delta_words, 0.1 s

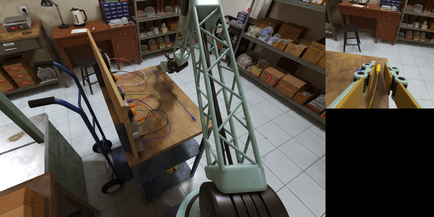R -22 691 1149, -39 51 77, 89 0 45, 24. Camera 1585, 0 73 69, 100 0 0

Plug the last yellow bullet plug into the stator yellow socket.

R left 9 down 15 away 13 tipaway 1
